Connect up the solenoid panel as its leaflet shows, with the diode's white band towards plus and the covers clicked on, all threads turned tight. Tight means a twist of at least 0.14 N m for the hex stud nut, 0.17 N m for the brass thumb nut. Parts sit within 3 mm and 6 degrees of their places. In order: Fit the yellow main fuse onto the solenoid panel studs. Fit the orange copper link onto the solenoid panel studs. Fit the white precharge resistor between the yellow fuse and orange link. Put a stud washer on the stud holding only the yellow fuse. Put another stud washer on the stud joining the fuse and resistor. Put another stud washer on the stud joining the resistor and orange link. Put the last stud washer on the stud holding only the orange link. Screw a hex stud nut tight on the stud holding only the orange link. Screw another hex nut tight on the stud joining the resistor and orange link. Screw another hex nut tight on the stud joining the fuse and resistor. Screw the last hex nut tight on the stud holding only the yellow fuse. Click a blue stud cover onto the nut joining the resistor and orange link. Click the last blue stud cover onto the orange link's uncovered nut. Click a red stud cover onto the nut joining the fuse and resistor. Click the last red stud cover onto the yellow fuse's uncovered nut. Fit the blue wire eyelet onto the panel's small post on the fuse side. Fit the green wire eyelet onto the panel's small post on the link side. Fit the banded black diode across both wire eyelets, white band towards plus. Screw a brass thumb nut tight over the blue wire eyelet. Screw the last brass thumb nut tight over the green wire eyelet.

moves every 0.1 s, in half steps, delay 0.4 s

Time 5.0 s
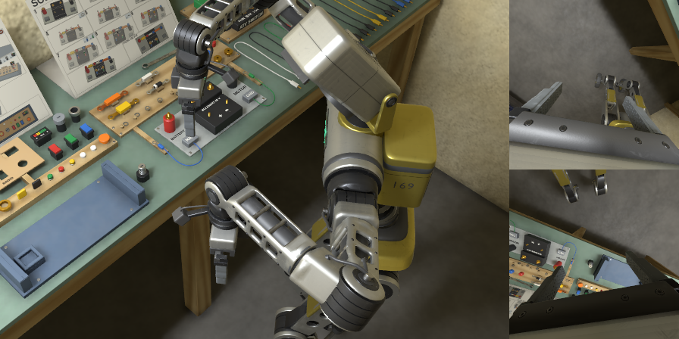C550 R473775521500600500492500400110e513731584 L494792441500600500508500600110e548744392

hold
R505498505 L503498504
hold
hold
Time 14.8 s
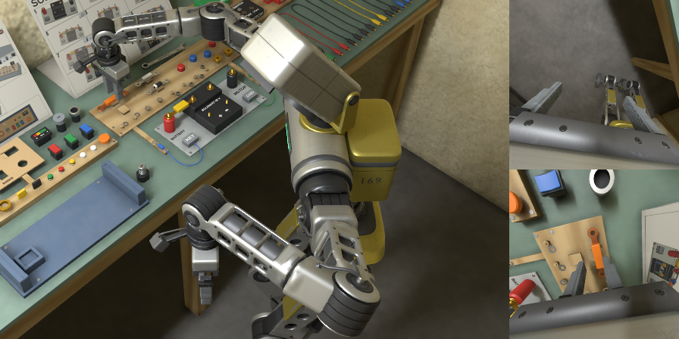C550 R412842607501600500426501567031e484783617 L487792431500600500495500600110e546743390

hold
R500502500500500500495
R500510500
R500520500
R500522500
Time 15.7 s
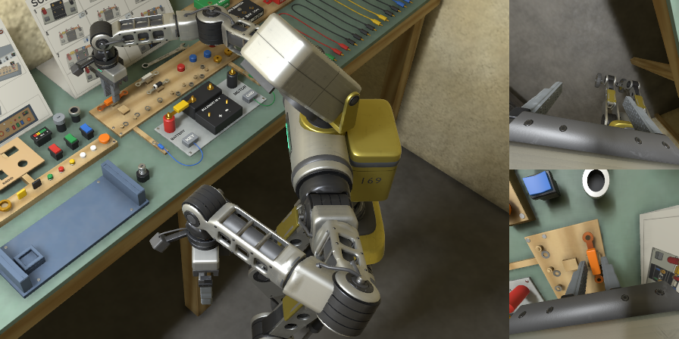C550 R411846607500600500426500567026e483784614 L487792431500600500495500600110e546743390

hold
R500500500500500500474
hold
hold
hold
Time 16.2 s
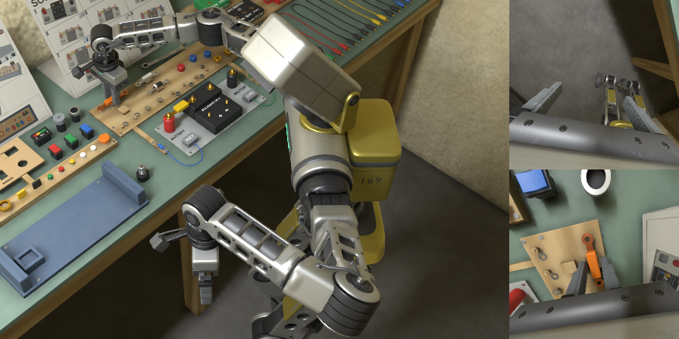C550 R411848607500600500426500567026e483785614 L487792431500600500495500600110e546743390

R500496500
R500480500
R506464501
R537464506
R573472513
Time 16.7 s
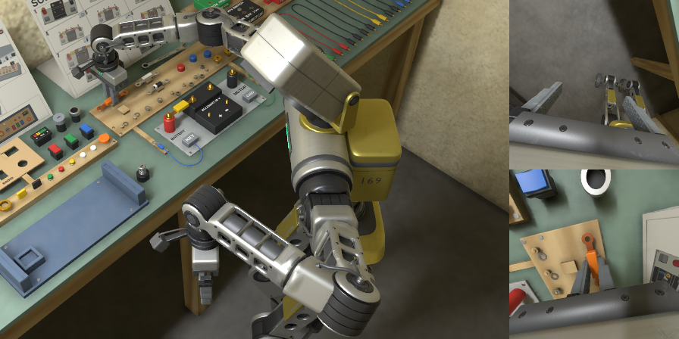C550 R411848607500600500426500567015e483785614 L487792431500600500495500600110e546743390

R592480518
R596484518
R596486518
R596484518
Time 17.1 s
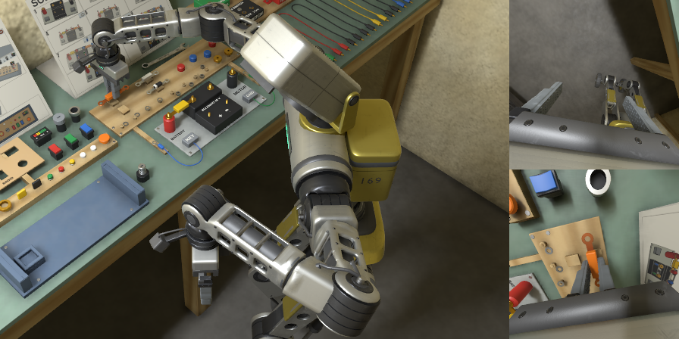C550 R414842608500600500426500567015e486783618 L486792431500600500495500600110e546743390

R596484518
R596486518
R596486518
R596486518
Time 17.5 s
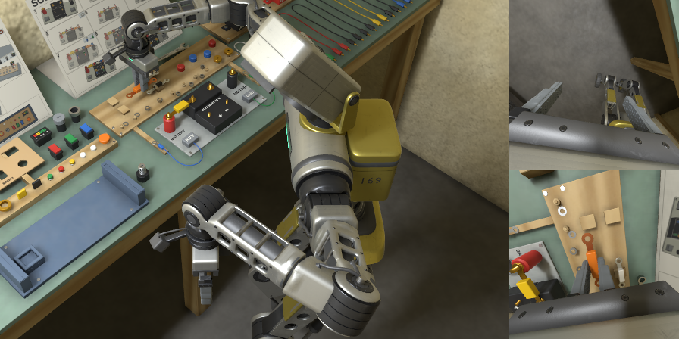C550 R435838612499600500426499567015e504781633 L487792431500600500495500600110e546743390

R596486520
R596488520
R594492518e597492501
R590496517e594496494
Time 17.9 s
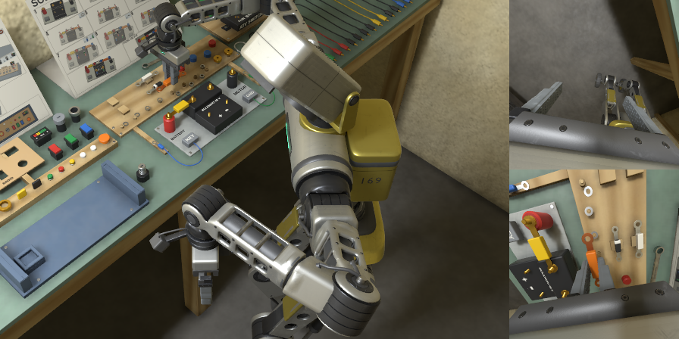C550 R455834616499600500426499567015e524778640 L487792431500600500495500600110e546743390

R571498513
R548500509
R525502504
hold
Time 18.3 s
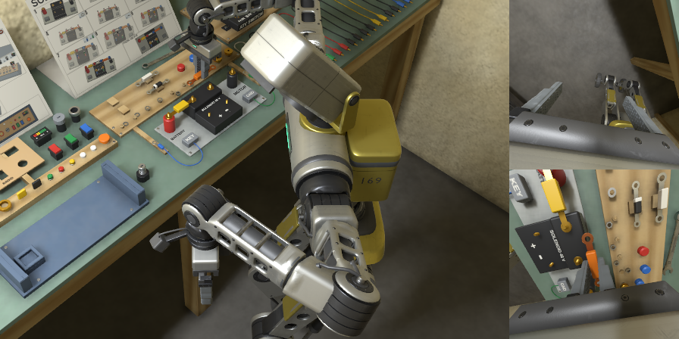C550 R476832620500600500426500567015e545775642 L487792431500600500495500600110e546744390

hold
hold
R500510500
R500520502
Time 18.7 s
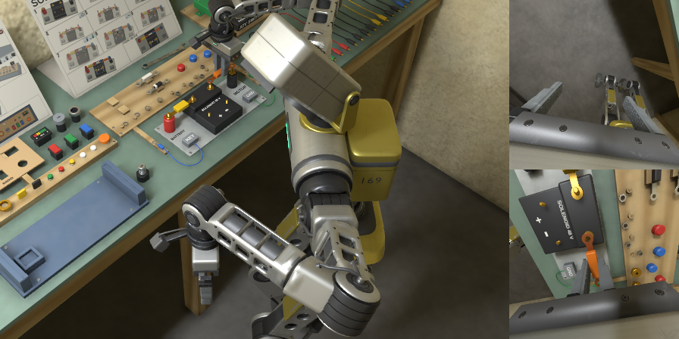C550 R488832622500600500426500567015e558774640 L487792431500600500495500600110e546743390

R498522500
R500520500
R500516500
R500514500
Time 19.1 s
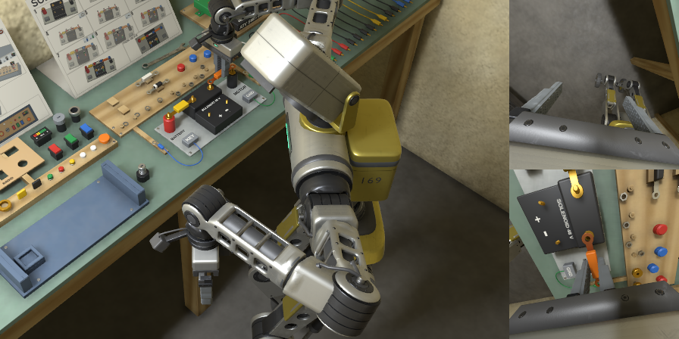C550 R488833622500600500426500567015e558774640 L487792431500600500495500600110e546743390

R500508500
R500502500
R500500500
hold
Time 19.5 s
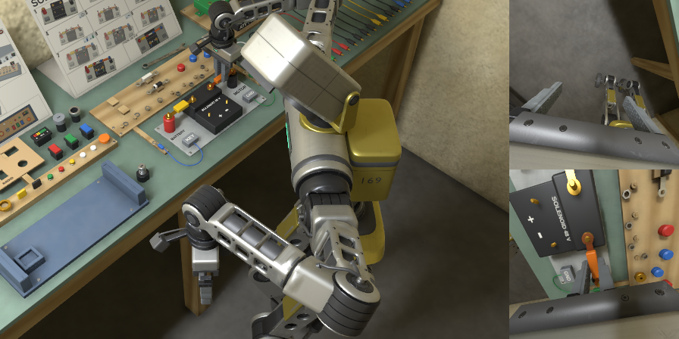C550 R488837622500600500426500567015e557774640 L487792431500600500495500600110e546743390

R500500500500500500510
hold
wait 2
R500498500
R500480500
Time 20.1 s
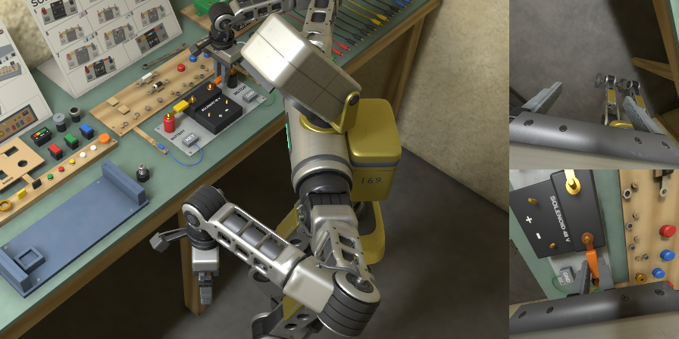C550 R488838622500600500426500567020e557774640 L487792431500600500495500600110e546743390

R494466501
R460472506
R425488511
R409504516
R407514516
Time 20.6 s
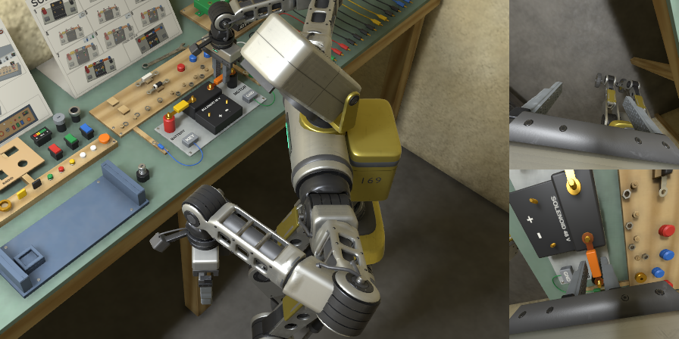C550 R488836622500600500426500567025e557774640 L487792431500600500495500600110e546743390

R407518516
R407522516
R407524516
R407524516
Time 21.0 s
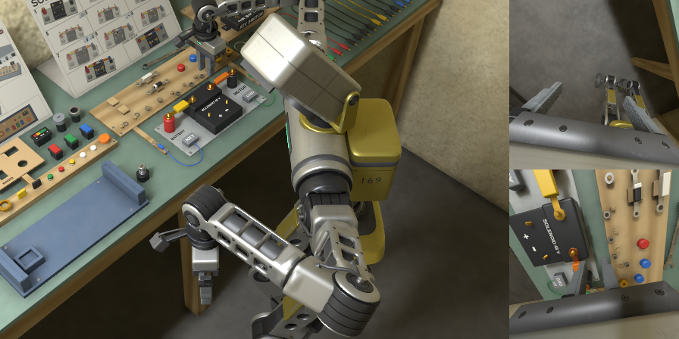C550 R474833624500600500426501567025e544775642 L486792431500600500495500600110e546743390

R409522516
R413522515e421506472
R431518513e439504473
R453510509
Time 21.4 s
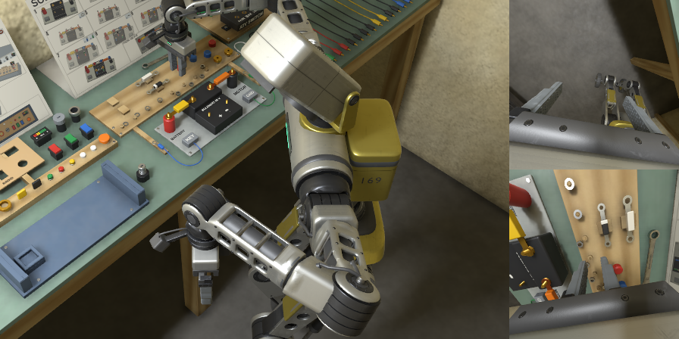C550 R454838628501600499426501567025e525778641 L487792431500600500495500600110e546743390

R477506506
hold
hold
hold
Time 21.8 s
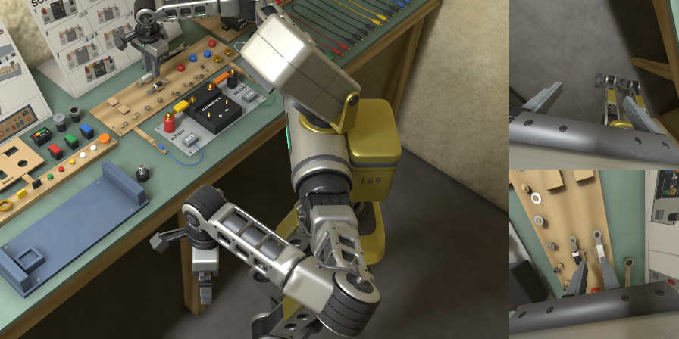C550 R436842630501600500426501567025e507781634 L486792431500600500495500600110e546743390

hold
R500512500500500500497
R500522500
R502522500
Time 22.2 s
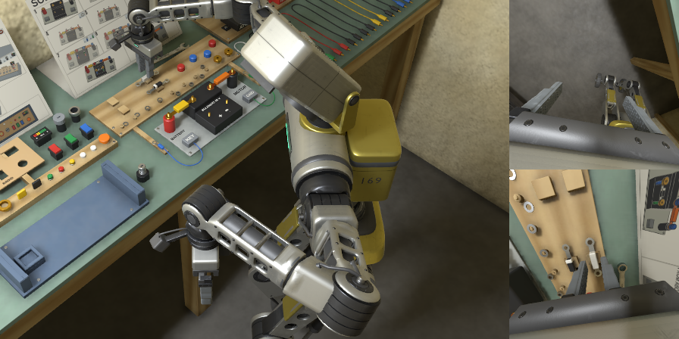C550 R433843631500600500426500567025e505781633 L487792431500600500495500600110e546743390

R500518500
hold
R500504500
hold
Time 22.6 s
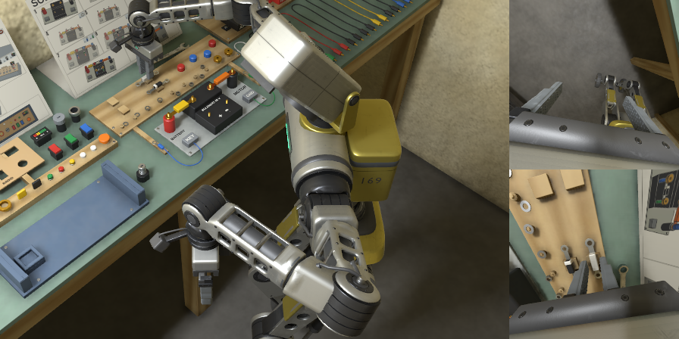C550 R433845631500600500426500567022e505782633 L487792431500600500495500600110e546743390

hold
R500500502500500500478
hold
R500500500
hold
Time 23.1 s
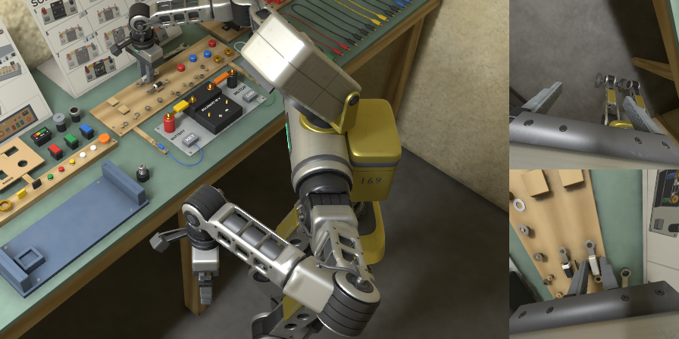C550 R433848631500600500426500567022e504783633 L487792431500600500495500600110e546743390

R500496500
R500480500
R506462497
R533460479
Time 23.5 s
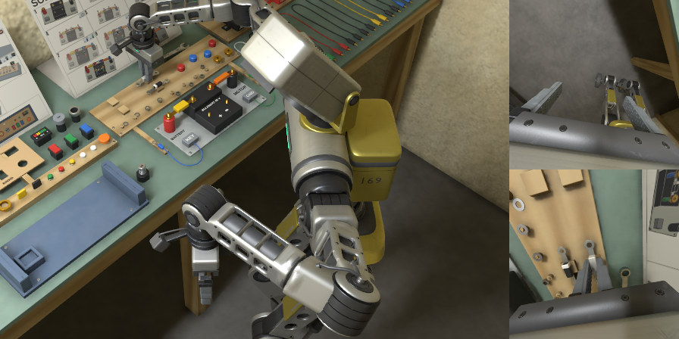C550 R433848631500600500426500567011e504783633 L487792431500600500495500600110e546743390

R565464462
R582470453
R585472450
R585474449
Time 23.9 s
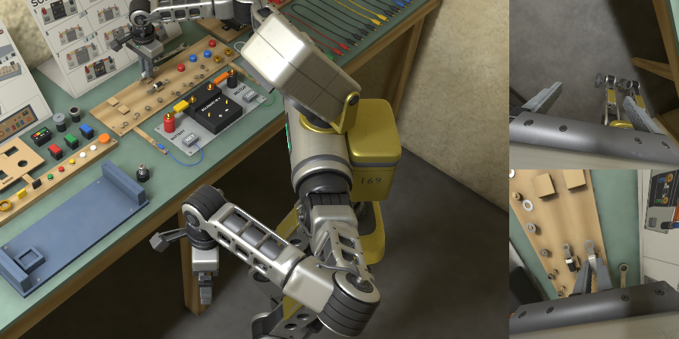C550 R434842630500600500426500567011e505781633 L487792431500600500495500600110e546743390

R585476449
R585480449
R584486451
R567492461
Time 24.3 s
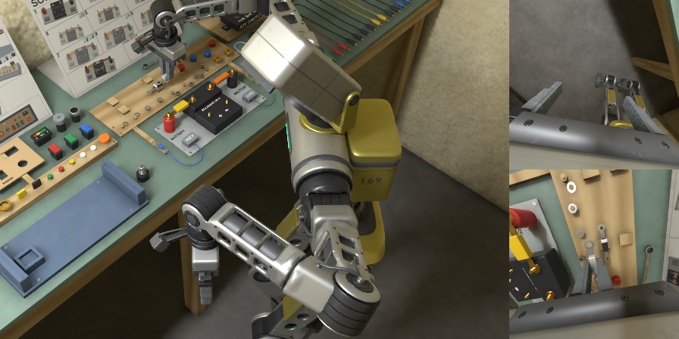C550 R452836620500600501426499567011e520779639 L487792431500600500495500600110e545743390

R546496473
R524500484
hold
hold
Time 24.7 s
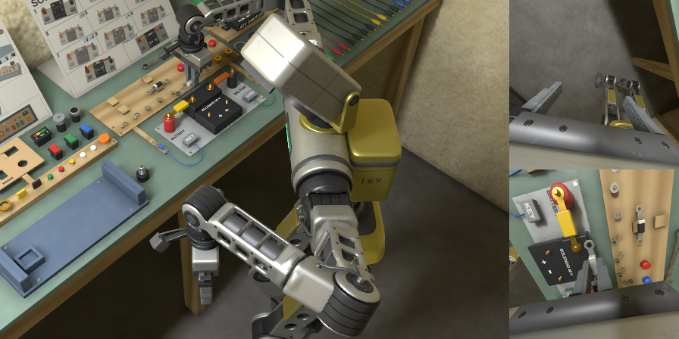C550 R470832610499600500426499567011e533776642 L487792431500600500495500600110e545743390

hold
R502510500
R502520502
R500520502
R500518500
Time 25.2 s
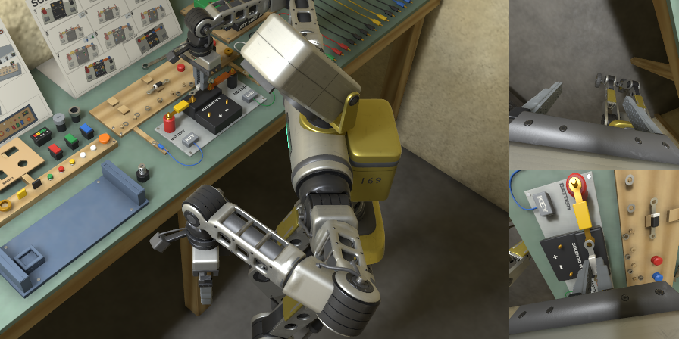C550 R474832607500600500426500567011e537776642 L487792431500600500495500600110e546743390

R500516500
R500514500
R500508500
hold
